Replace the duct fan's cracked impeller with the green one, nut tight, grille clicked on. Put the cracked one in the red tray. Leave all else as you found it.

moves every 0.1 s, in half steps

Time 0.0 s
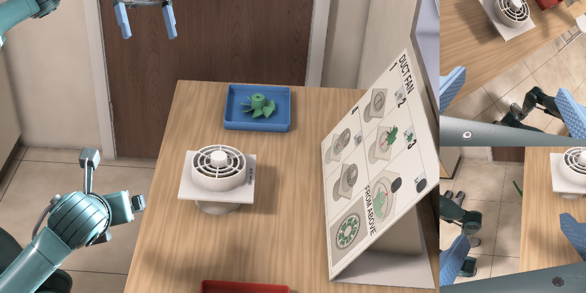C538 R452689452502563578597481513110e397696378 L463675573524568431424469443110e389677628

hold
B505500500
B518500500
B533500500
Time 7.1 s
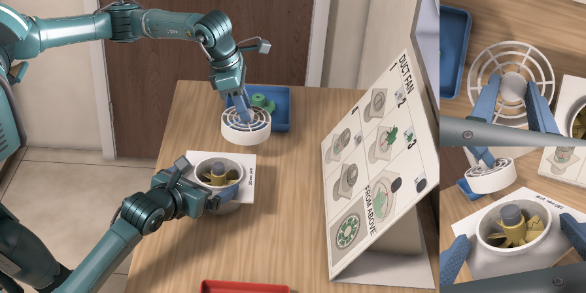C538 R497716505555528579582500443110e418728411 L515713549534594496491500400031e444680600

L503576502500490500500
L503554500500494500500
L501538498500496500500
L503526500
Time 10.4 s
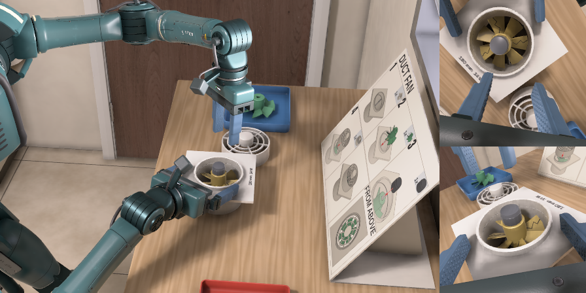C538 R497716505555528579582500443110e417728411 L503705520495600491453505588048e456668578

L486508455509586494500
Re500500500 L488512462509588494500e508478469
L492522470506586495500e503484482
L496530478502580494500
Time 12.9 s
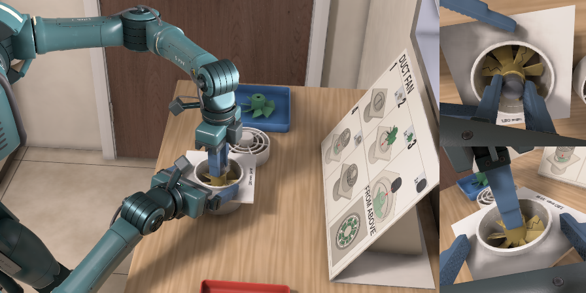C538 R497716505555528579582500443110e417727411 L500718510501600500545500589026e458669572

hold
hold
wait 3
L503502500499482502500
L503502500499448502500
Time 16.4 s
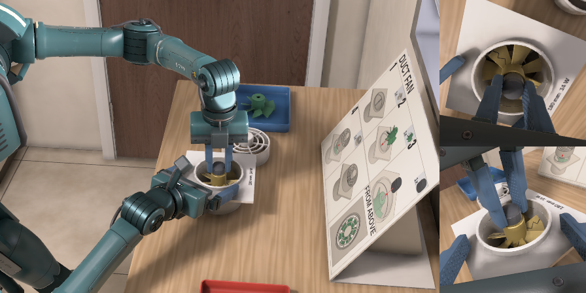C538 R497716505555528579582500443110e418728411 L500717510500600501600500504025e458676571

L503502500500500500500
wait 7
L503502500500500500511
hold
hold
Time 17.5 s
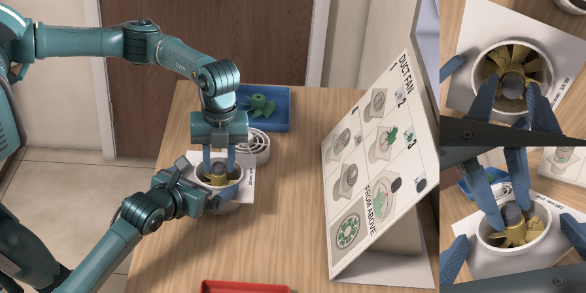C538 R497716505555528579582500443110e418728411 L500717510500600501600500504036e458676570

hold
hold
L502502501500522500500
L502502501500556500500
L502502501500586500500
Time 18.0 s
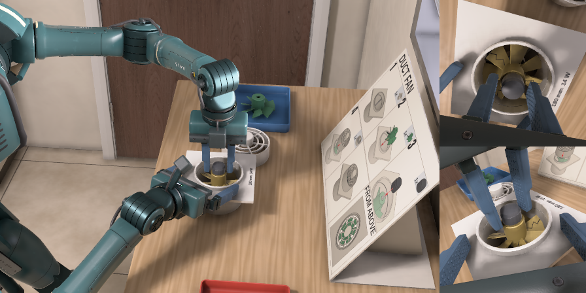C538 R497716505555528579582500443110e418728411 L499717510500600500599500486036e458676571

L503502500500604500500
L503502500500610500500
L501502498502614501500
L500502500502614501500
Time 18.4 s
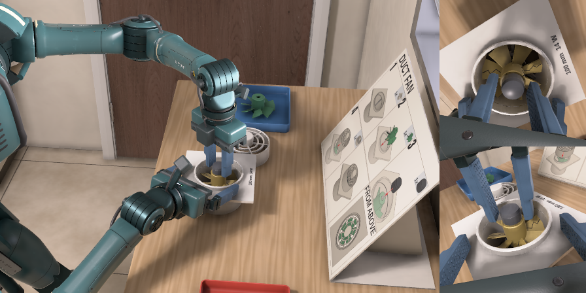C538 R497716505555528579582500443110e418728411 L499717510500600500560500420036e458674571

L503502500502614501500
L504502501500616500500
L503502500500616500500
L502502501500614500500
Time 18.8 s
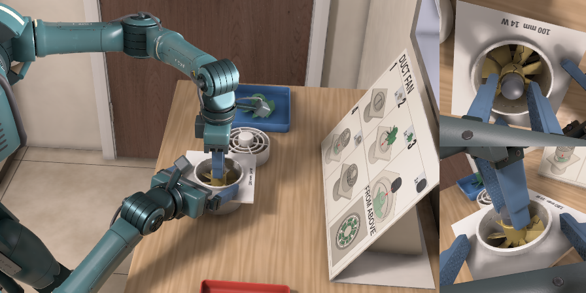C538 R497716505555528579582500443110e418728411 L499718510501600500481500402036e458673572

L503502500502614501500
L503502500502614501500
L501502498500614500500
L502502501500614500500
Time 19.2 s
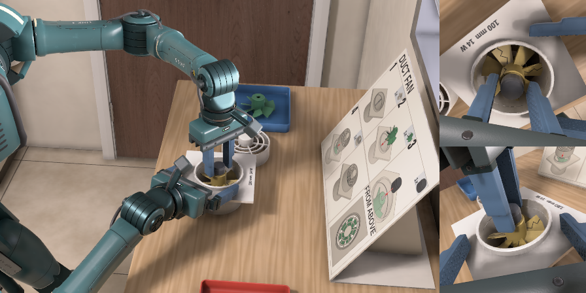C538 R497716505555528579582500443110e418728411 L499718510501600500415501448036e458672572

L502502501500614500500
L503502500502614501500
L503502500502616501500
L503502500502614501500
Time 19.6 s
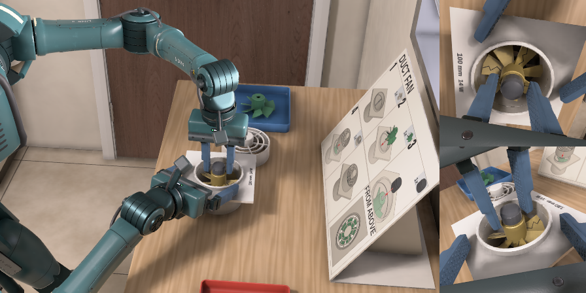C538 R497716505555528579582500443110e418728411 L499718510500600500404500529036e458670572

L502502501500614500500
L502502501499614502500
L503502500502614501500
L503502500502614501500
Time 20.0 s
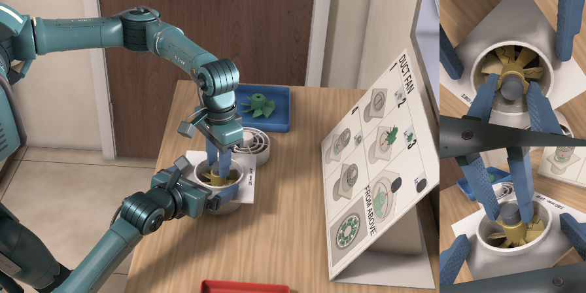C538 R497716505555528579582500443110e418728411 L499718510500600500457500590036e458670572

L503502500500614500500
L503502502500608500500
L502502501500596500500
L503502500502566501500
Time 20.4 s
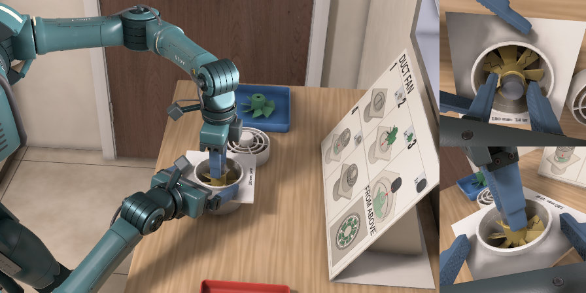C538 R497716505555528579582500443110e418728411 L499718510500600500532500595036e458669573

L503502500502530501500
hold
hold
L503502500500498500464
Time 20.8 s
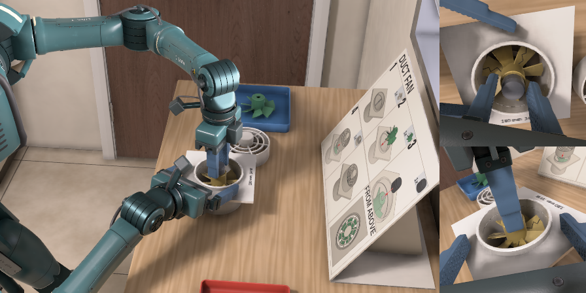C538 R497716505555528579582500443110e418728411 L499718510500600500545500589036e458669572

hold
hold
hold
L501502498499492502500
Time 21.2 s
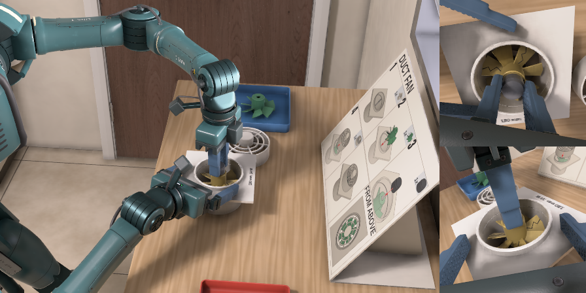C538 R497716505555528579582500443110e418728411 L500718510500600501544499590026e458669572

L501502498499462502500
L501502498498430499500
L501502498497406500500
L501502498497392500500
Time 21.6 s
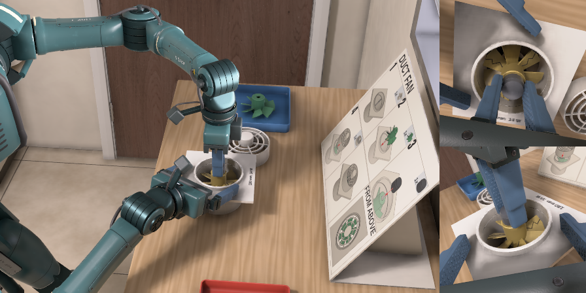C538 R497716505555528579582500443110e418728411 L500718510500600500501500600026e458669572

L501502498497388500500
L501502498497386500500
L501502498497384500500
L501502498498384499500
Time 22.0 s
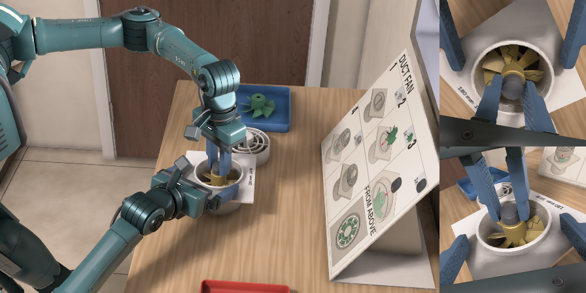C538 R497716505555528579582500443110e418728411 L500717510500600501427499568026e458669572

L501502498497386498500
L501502498497386498500
L503502500498386499500
L503502500498384499500
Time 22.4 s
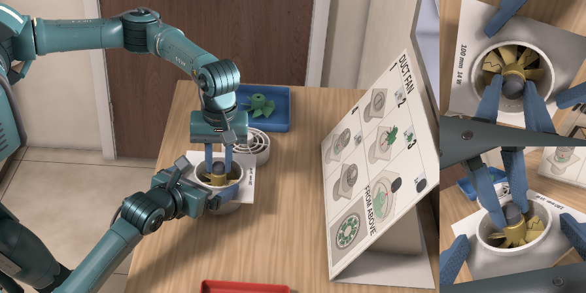C538 R497716505555528579582500443110e418728411 L500717510500600501400500492026e458670572

L501502498498386499500
L501502498498384499500
L501502498498384499500e499510502
L501502498498386499500
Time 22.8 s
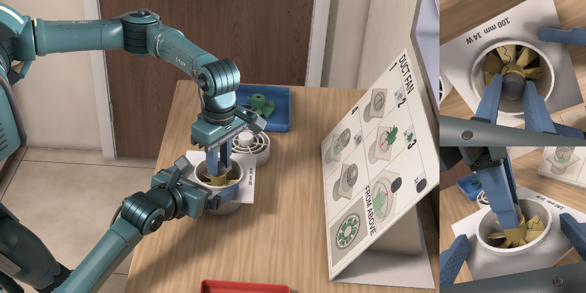C538 R497716505555528579582500443110e418728411 L500717510500600500439500421026e458671572

L500502500500386500500
L500502500500386500500
L501502498500384500500
L501502498500384500500
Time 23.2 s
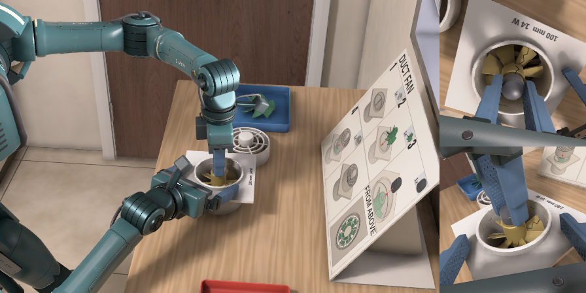C538 R497716505555528579582500443110e418728411 L500717510500600500518500402026e458673572

L501502498500384500500
L501502498500386500500
L501500498500386500500
L501500498498388499500e498516499
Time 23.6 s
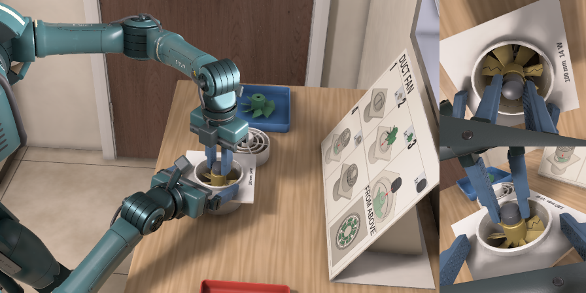C538 R497716505555528579582500443110e418728411 L500717510500600501585501447026e458674571

L501498498498398499500
L501498498498418499500
L501498498498452499500
hold
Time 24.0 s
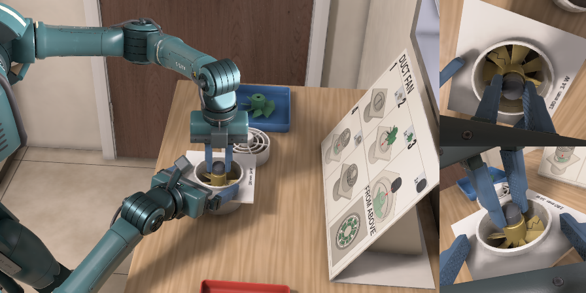C538 R497716505555528579582500443110e418728411 L500717510500600501600500502026e458676570

hold
L502502501500500500500
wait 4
L503502500500500500500
hold
hold
hold
L502502501500500500510
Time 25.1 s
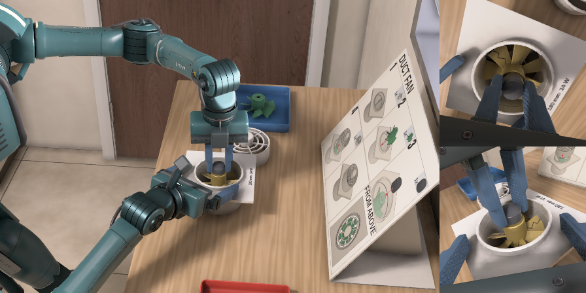C538 R497716505555528579582500443110e418728411 L500717510500600501600500504026e458676570

hold
hold
hold
L503502500500512500500
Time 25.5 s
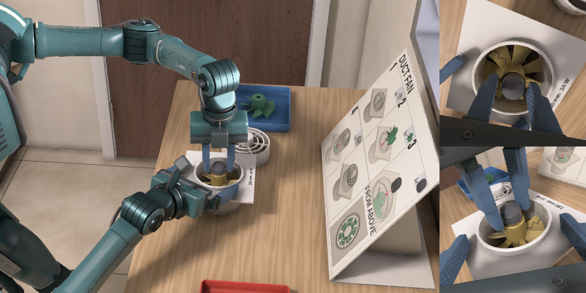C538 R497716505555528579582500443110e418728411 L499717510500600501600500504036e458676571

L503500500500542500500
L503500500500574500500
L503502500500596500500
L503504500500608500500
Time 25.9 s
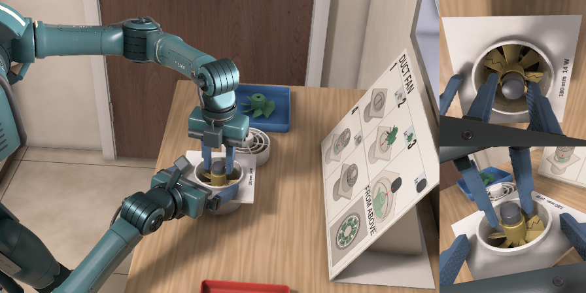C538 R497716505555528579582500443110e418728411 L499717510500600501591500459036e458675571

L502502501500614500500
L502502501502616501500
L503502500502616501500
L501502498500614500500
